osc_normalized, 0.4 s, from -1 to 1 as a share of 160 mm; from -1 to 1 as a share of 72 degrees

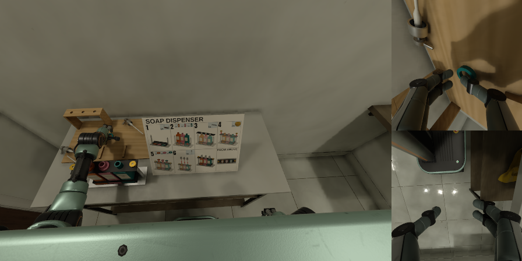R 129 -303 818, 0 0 -100, 100 0 0, 59, tips 0 -39 145, 12 38 146, -12 38 146. L 606 460 836, 64 22 -73, -76 25 -59, 13, tips 0 15 145, 12 -15 147, -12 -15 146. Base. Camera 122 -3 1545, 56 -3 -83, -5 -100 0

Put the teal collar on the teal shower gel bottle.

[0.000, 0.000, 0.000, 0.000, 0.000, 0.000, 0.05, 0.000, 0.000, 0.000, 0.000, 0.000, 0.000, 0.000, 0.000, 0.000, -0.003, -0.001, 0.109, 0.000, 0.000, 0.000, 0.78, 0.000, 0.000, 0.000, 0.000, 0.000, 0.000, 0.000, 0.000, 0.000, 0.000, 0.000, 0.000]
